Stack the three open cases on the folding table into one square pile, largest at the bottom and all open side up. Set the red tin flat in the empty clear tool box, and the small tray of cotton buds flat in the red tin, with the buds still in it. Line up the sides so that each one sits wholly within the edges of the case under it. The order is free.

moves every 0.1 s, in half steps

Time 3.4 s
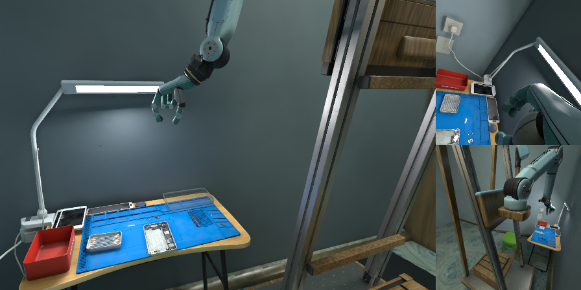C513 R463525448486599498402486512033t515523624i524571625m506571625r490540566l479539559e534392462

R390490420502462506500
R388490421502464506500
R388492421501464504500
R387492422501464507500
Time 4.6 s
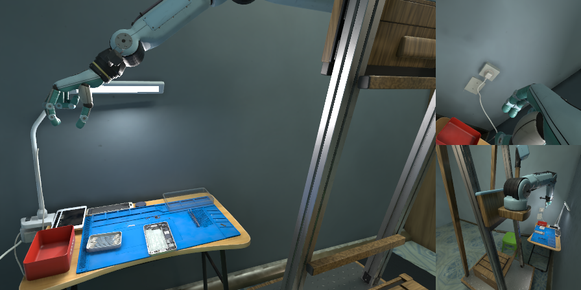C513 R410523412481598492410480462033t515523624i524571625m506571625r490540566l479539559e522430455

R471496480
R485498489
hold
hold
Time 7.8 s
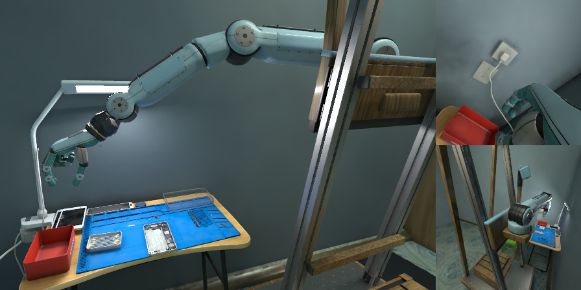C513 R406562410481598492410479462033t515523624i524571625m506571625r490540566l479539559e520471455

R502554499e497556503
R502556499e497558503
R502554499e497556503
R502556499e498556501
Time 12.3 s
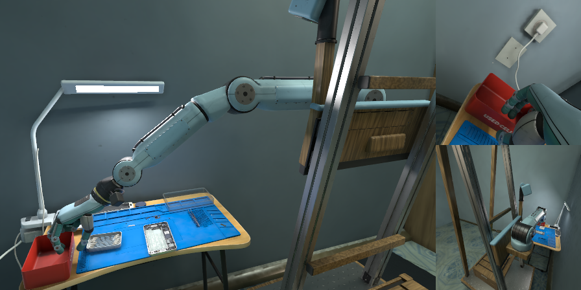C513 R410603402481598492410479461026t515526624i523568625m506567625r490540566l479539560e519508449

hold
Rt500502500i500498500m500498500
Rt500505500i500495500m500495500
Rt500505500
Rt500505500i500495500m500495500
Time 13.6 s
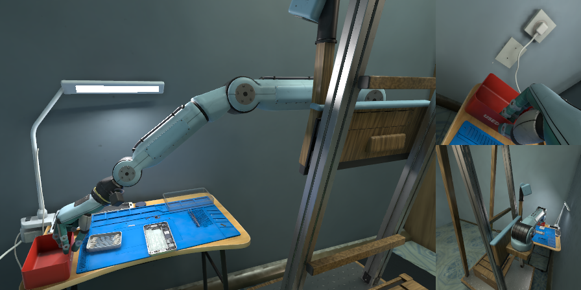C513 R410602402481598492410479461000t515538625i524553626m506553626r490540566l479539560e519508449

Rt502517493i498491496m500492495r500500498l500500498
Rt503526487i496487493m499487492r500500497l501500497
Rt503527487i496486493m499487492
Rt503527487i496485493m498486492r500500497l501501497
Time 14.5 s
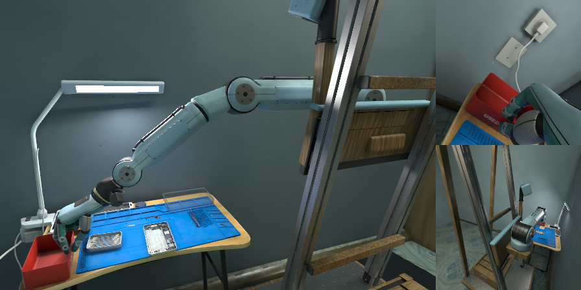C513 R410603402481598492410479461000t516540624i524552625m509552625r490540559l479540554e519508449

hold
hold
R500486500i497486494r500501498l500501498
R500476503
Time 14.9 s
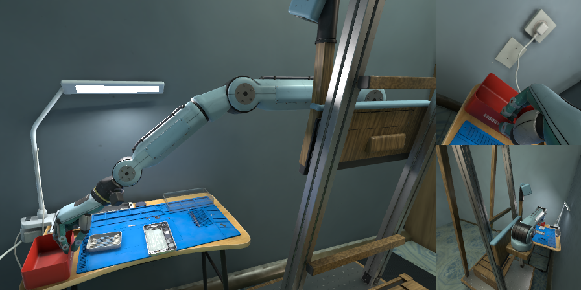C513 R410602402481598492410479461000t516540624i525552625m509552625r490541557l478541552e519508449

R498464504
R499456506t503527487m496485492r499502499
R498456504
R500460503
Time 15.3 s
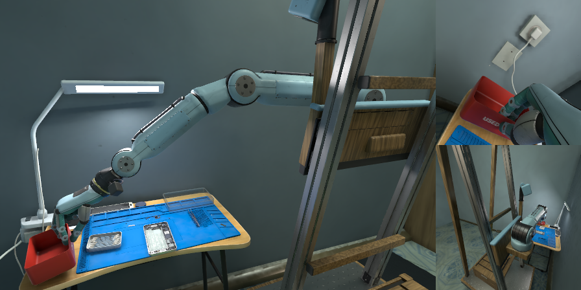C513 R409596403481598492410479461000t515540624i527551625m506554626r490543556l478541551e519503450

R501474502
Rt506527488
hold
hold
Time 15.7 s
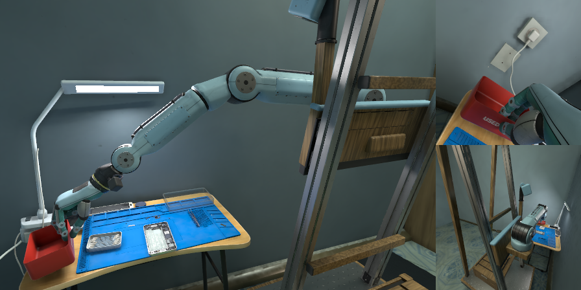C513 R409594403481598493410480461000t515540624i527551625m505553626r490543556l478541551e520501450

hold
hold
hold
R502498499
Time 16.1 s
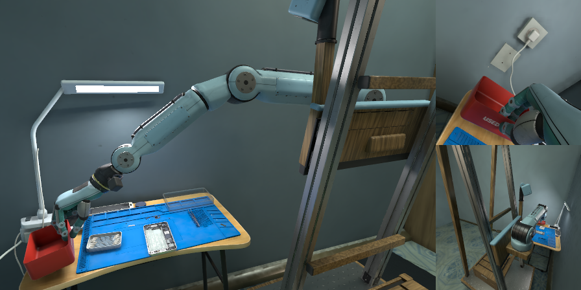C513 R409594403481598493410480461000t515540624i527551625m505554626r490543556l478541551e520501450

Rt507527487i493486493
hold
hold
hold
hold
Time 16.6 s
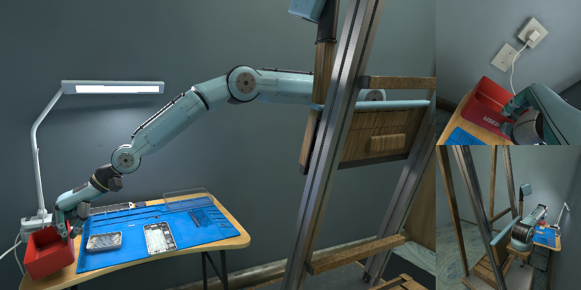C513 R409594403481598493410480461000t515540624i527551625m505554626r490543556l478541551e520501450

hold
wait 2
R503482503t508527487i493485493m499483490e503484495
R505470506
R518456519
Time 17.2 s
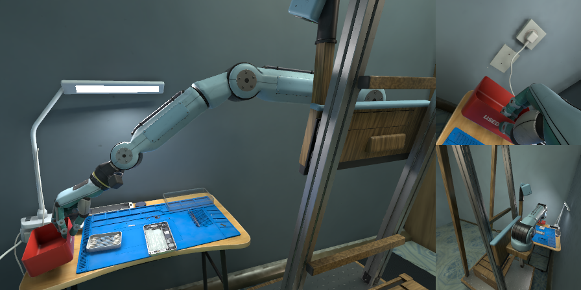C513 R410591403481598492410480461000t516540624i525552626m508553626r490543556l478541551e520499449

R534454534
R554458559
R572470575
R587482589
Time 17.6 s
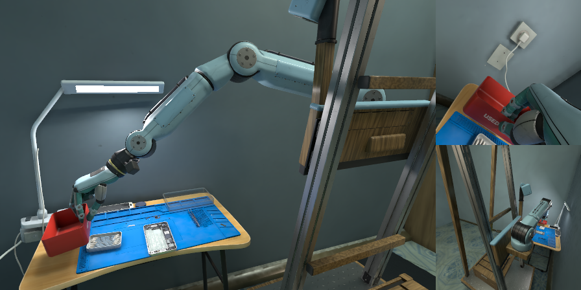C513 R418586413481598493410479461000t516540624i524552626m508553626r490543556l478541551e521484458

R592490590500504500500
R583494579501518502500
R569496565500532503500
R557498554501542504500
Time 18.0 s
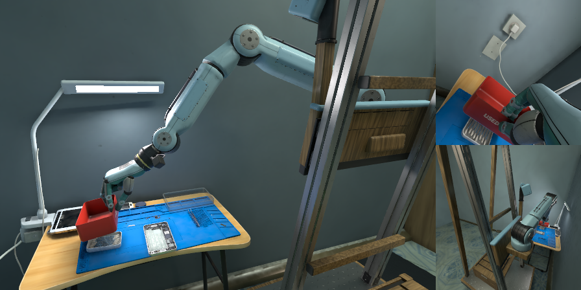C513 R432585426479598495407478471000t516540624i524552626m508553626r490543556l478541551e524471467

R552498553502548506500
R549496550505550506500
R549496550505550506500
R549494550505550506500
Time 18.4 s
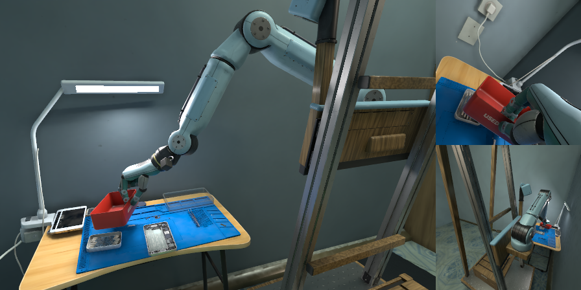C513 R440586435476597503403476497000t516540624i524552626m508552626r490543556l478541551e529464456

R549496550505550506500
R551496549505550506500e525486443
R549496547504550507500e518492462
R549498547502550506500e513494471
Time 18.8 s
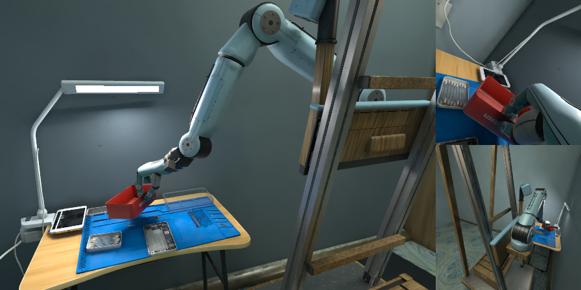C513 R448585444474596512407472524000t516540624i524553626m508552626r490543556l478541551e533461447

R548496549502550506500e511496475
R549498547504548505500e504498492
R548496549505548506500e498502501
R548498549505550506500e497504503
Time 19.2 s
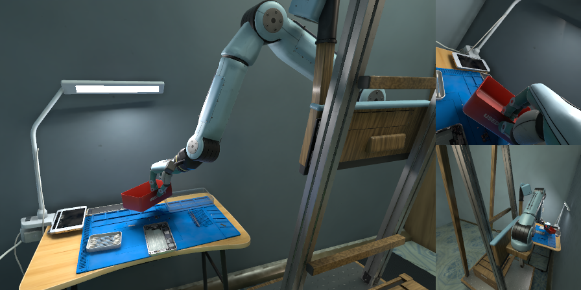C513 R456585453476595520418469548000t516540624i524553626m508552626r490543556l478541551e534460445

R548498549505550506500e498506494
R548498549504550505500
R548498546504548505500
R547498547502548506500
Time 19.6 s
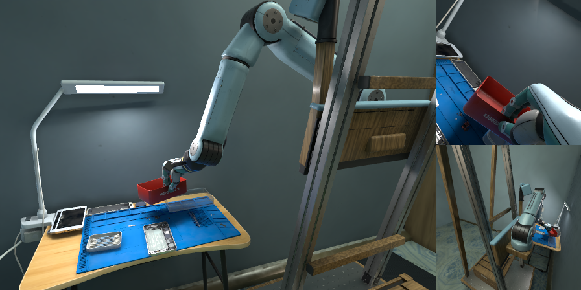C513 R465585461480594528436466569000t516540624i524553626m508552626r490543556l478541551e534461445

R547500547504548507500
R548502549504550507500
R548506549505550506500
R547510547504548505500
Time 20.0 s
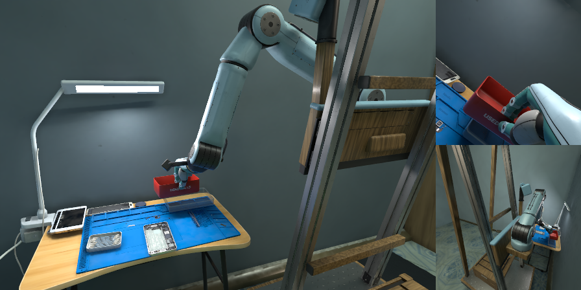C513 R473586470486593535459463583000t516540624i524553626m508552626r490543556l478541551e533463445

R543514545504546505500
R537516539503532503500
R531516531
R518510519501506502500
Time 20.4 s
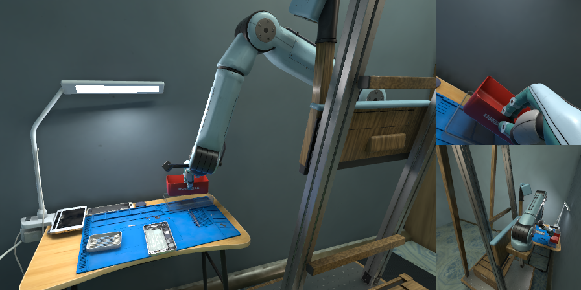C513 R479589476490592538475461589000t516540624i524553626m508552626r490543556l478541551e530466447

R510504510
hold
Rt507526488m497483489
R502496499502500499500
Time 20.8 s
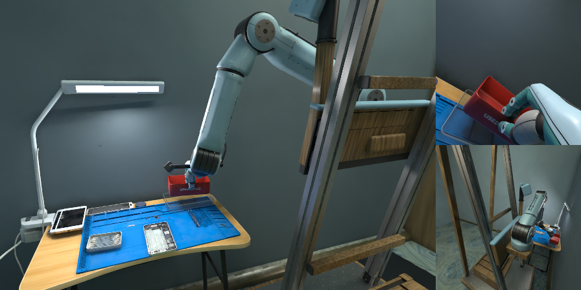C513 R479590477490592538475461589000t516540624i524553626m507552626r490543556l478541551e530467447

hold
Rm499485491
hold
R502502499500494500500e504500492
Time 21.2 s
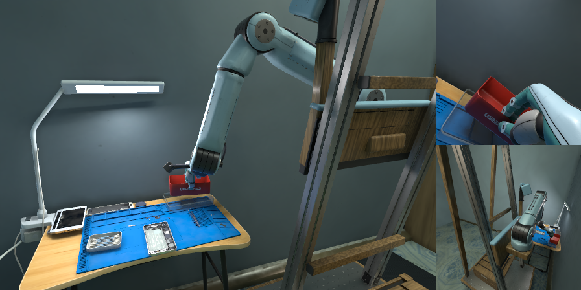C513 R479590477491592538475461589000t516540624i524553626m506552625r490543556l478541551e530467447

R503512500499482498500e505498488
R506520501497474497500
R506526501497472497500
R506528498497478497500
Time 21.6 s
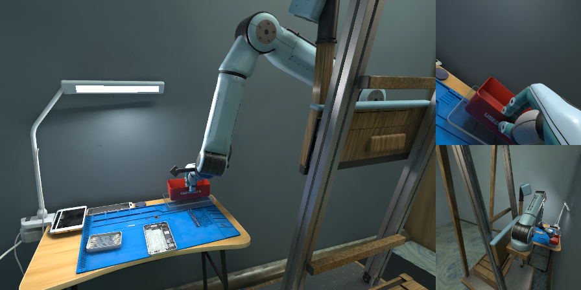C513 R480594477487593535463463585000t516540624i524553626m506552625r490543556l478541551e531467446

R504528499499486498500
R503524500
R500518500
R500510500
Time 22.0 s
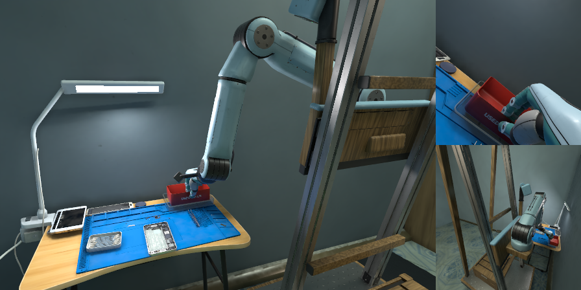C513 R480598477487593534459464584000t516540624i524553626m506552625r490543556l478541551e529470445

Rt506526488
R502500499
R502498499
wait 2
R503502500498500501500
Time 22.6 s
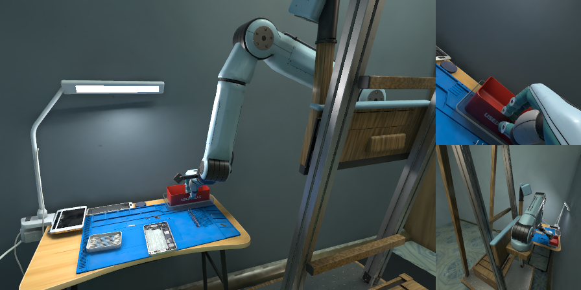C513 R480599477487593534459464584000t516540624i524553626m506552625r490543556l478541551e529471445

R503506500498498501500
R501508502
R500506500498498501500
hold
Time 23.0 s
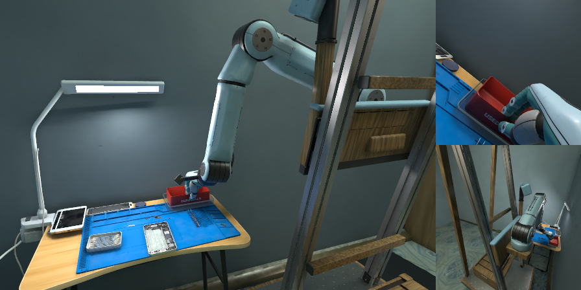C513 R480601477486593533458464584000t516540624i524553626m506552625r490543556l478541551e529472445

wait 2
R502500499t503513495i498491497m500492496
Rt500499500i500499500m500499500
Ri500501500m500501500
hold
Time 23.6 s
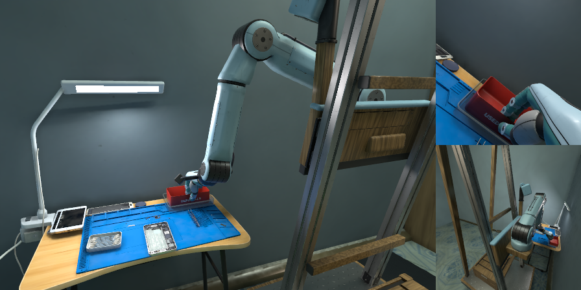C513 R480601477486594532458465584000t516538624i525554627m506553626r490543556l478541551e529472445

Rt501500500i499501499m500501499
Rt500499500
Rt500495499i500505499m499505499
Rt499492499i500509499m499509499r500499502l500499501
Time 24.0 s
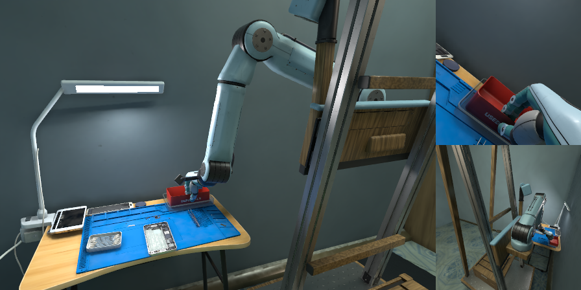C513 R480601477486594532458465584004t516537624i524556626m506555625r490543556l478541551e528472445

Rt499493500i500507500m500508500r500498506l500498505
Rt499497501i500503501m501504501r500498504l500499504
Ri500499500r500499507l501499506
hold
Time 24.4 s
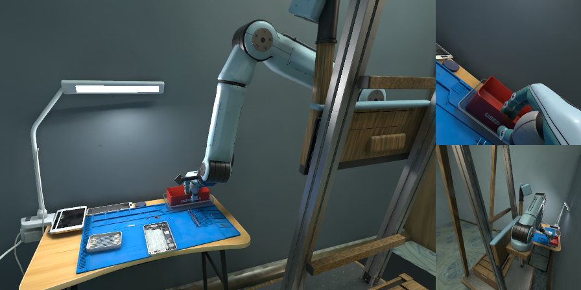C513 R480601477486593532458465584015t515533624i524562626m506563626r490541561l478540555e528472445

Rm500499500r500499505l501499504
Rr500500502
hold
Rt500498501
R501496502t500496501i500502501m500502500
R501484502t500491501i500506501m500505500
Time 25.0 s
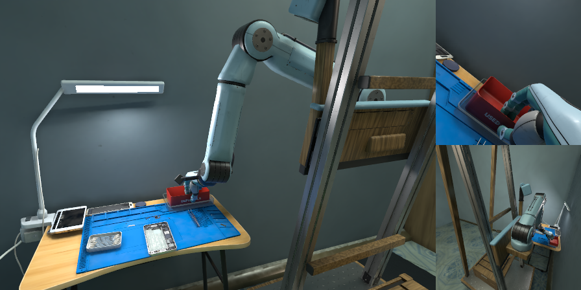C513 R480601477486593532458465584014t515533624i524562625m506562626r490541566l479539559e528472445

R503468500t500486500i500509500m500509500
R500450497500492500500t500482500i500510500m500510500
R497440497500484500500i500511499m500511499
R493440495500472500500t500491500i500511500m500511500
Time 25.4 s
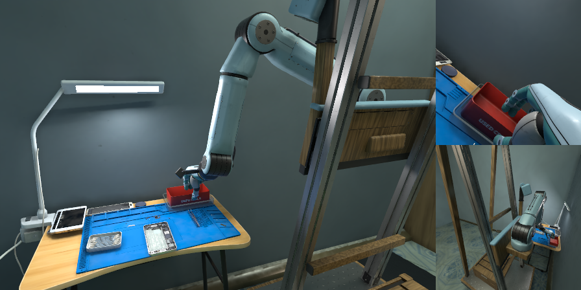C513 R480594477485594532455465582042t515516625i524573626m506573625r490541566l479539559e531466446

R490448490500462500500t500493500i500511500m500511500
R484458484501456502500t500492499i500511500m500511500
R478470479500454500500t500490500i500511500m500511500
R471478475500452500500t500489500i500511500m500512500e512478505
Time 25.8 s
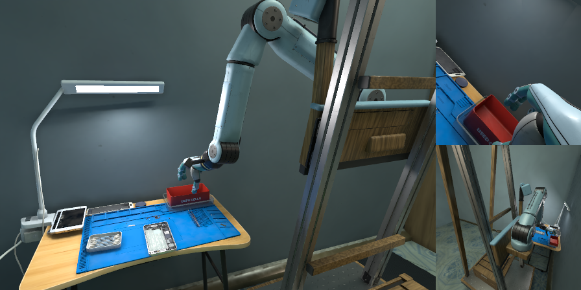C513 R477587474477593528438464569066t515506624i524587625m506587625r490541566l479539559e535458448

R467488473500452500500t500489500i500511500m500512500
R466494471498452501500t500489500m500511500
R467500473498452501500t500490499i499507500m500511500
R466502474500452500500t500493499m500507500
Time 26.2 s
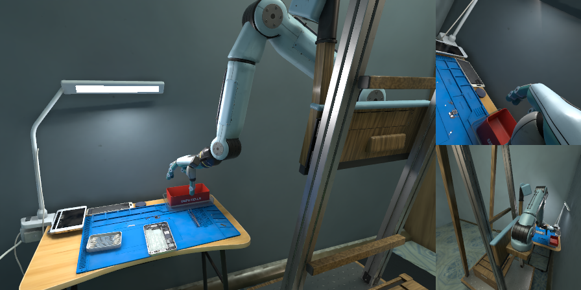C513 R471586470471594520421465550093t515492624i524599626m506602626r490541566l479539559e535456450

R464502472500452500500i500505499
R464502472500452500500i500504499
R466502471498452501500
R466502471498452501500
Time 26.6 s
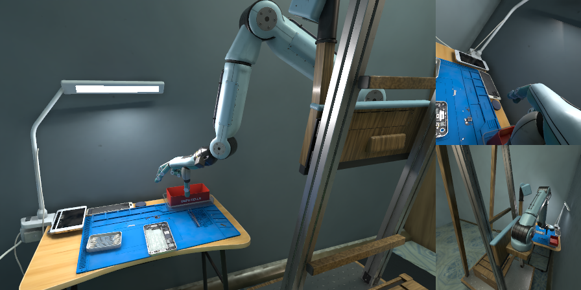C513 R464587465467594512410465526096t515489623i524605624m506605626r490541566l479539559e533457456

R466502468498452501500
R465500470500452500500
R465500470499452498500
R466500468499452496500
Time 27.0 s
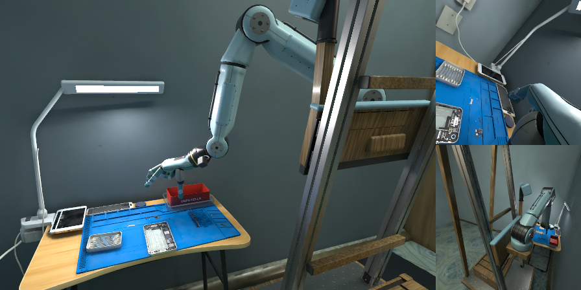C513 R458587459465594502406465500096t515489623i524605624m506605626r490541566l479539559e531458465

R466500468502454493500
R460502461504458489500
R451502450509466485500
R434504430511478478500
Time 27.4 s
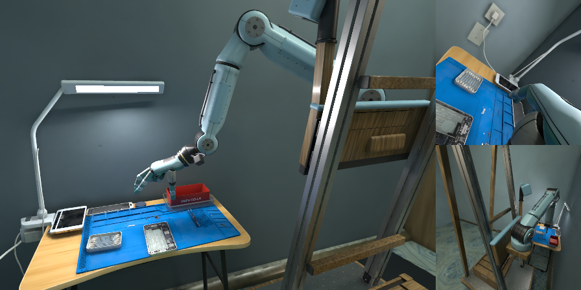C513 R451588453471596496407471476096t515489623i524605624m506605625r490541566l479539559e529460471

R422506409514490476500
R413512395515498472500
R414520390518500472500
R419526396515500474500
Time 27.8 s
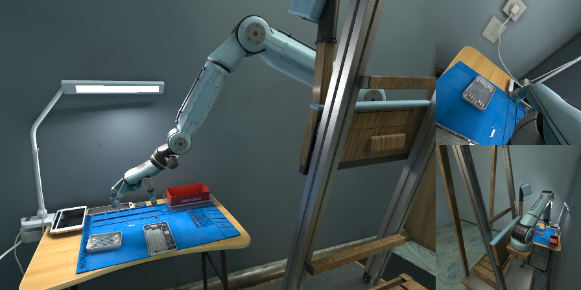C513 R438591438487599504405488470096t515489623i524605624m506605625r490541566l479539559e527467459

R427534405513500479500
R439540423509502485500
R451540437
R464536457
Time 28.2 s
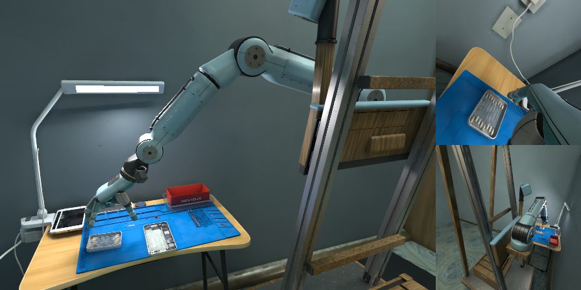C513 R427597424497599510404500470096t515489623i524605624m506605625r490541566l479539559e525483445

R473528470
R486516483
R492506491
hold
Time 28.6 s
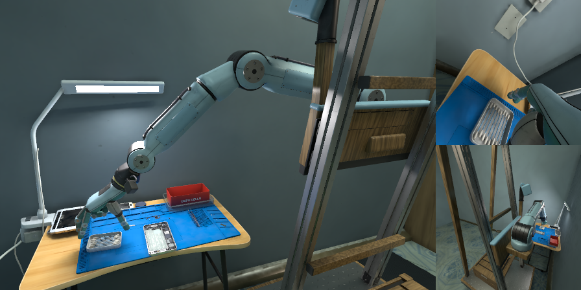C513 R424601420497599510404500471096t515489623i524605624m506605625r490541566l479539559e524490442

hold
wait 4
R501496502
hold
hold
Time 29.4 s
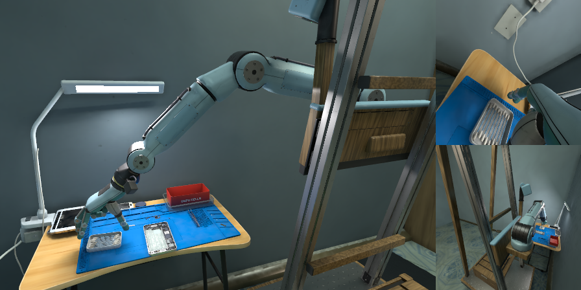C513 R423601420497599510404500471096t515489623i524605624m506605625r490541566l479539559e523491442

R503508500
R503520500501500502500
R503530500
R502528499
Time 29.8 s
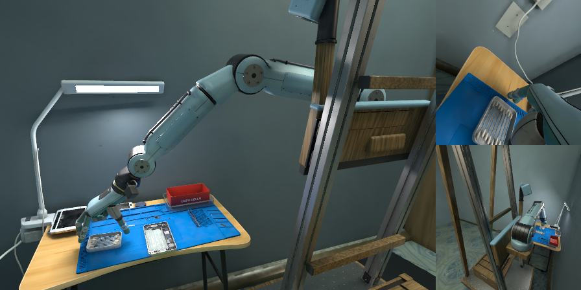C513 R423605420497599510404500471096t515489623i524605624m506605625r490541566l479539559e523493442

R503524500
R503518500
hold
hold
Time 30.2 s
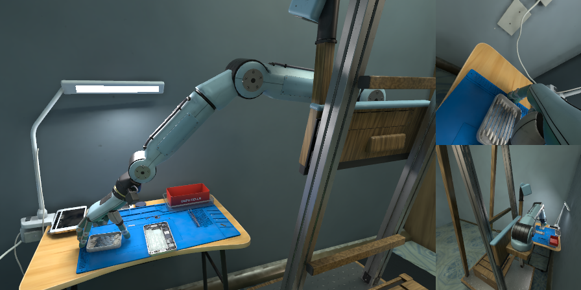C513 R424608420497599510404500471096t515489623i524605624m506605625r490541566l479539559e523496442

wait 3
R502498499
hold
hold
Rt500507501i500497501m500497500
Rt500508501i500495501m500496500
Rt500507501m500495500
Rt500505500i500496500m500495500
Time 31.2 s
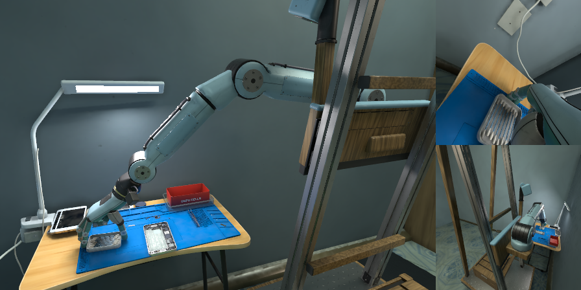C513 R424608420497599510404500471089t515496624i523600626m506601625r490541566l479539559e523496441

Rt500505500i500496500m500495500
R502496499i500496500m500495500
Rt500502500i500499500m500499500
Rt500507501i500498501m500498500r500500499l500500499
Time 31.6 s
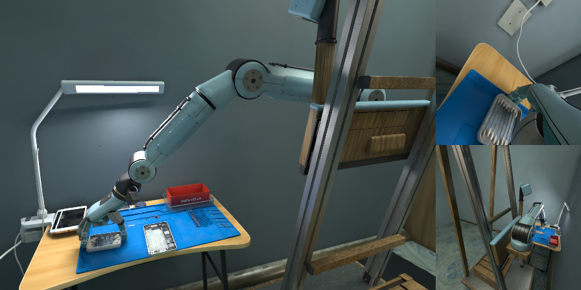C513 R424608420497599510404500471086t515497624i523598625m506598625r490541566l479539559e523496441

Rt500512501i500496501m500496500r500500497l501500497
Rt500513501i500494501m500495500
Rt500513501i500493501m500493500r500500497l501501497
Rr500500497l501501497
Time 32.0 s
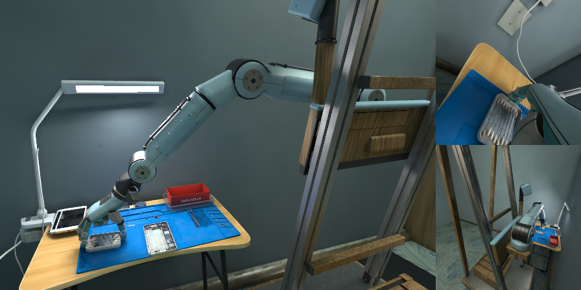C513 R424608420497599510404500471084t515499624i524598626m506598625r490540562l479539556e523496441

hold
Rr500500497l500500498
Rl500500498
Rr500501497l500500498
hold
R502486499
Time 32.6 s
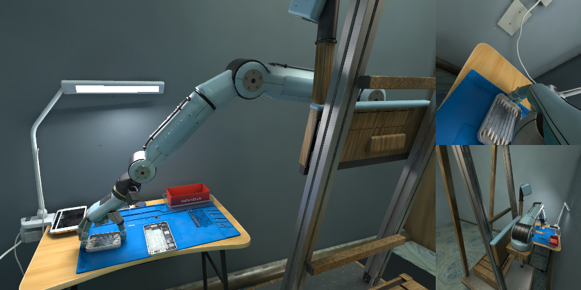C513 R424608420497599510404500471083t515499624i524598626m506598625r490541558l479540552e523496441

R502472499t501513501r500501498l500501499
R502450499
R501432502
R509414508
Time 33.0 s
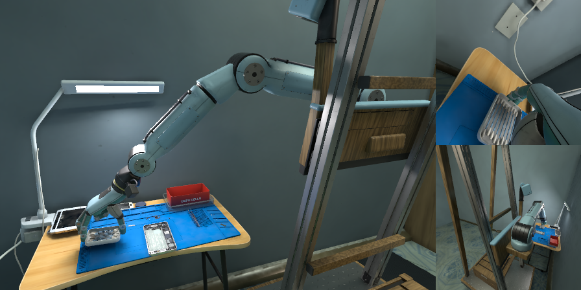C513 R424602420496599510404500471083t515499624i524598626m506598625r490542556l478541551e524491442

R521404519r499501499l500501500
R543408540
R564426561
R582452580
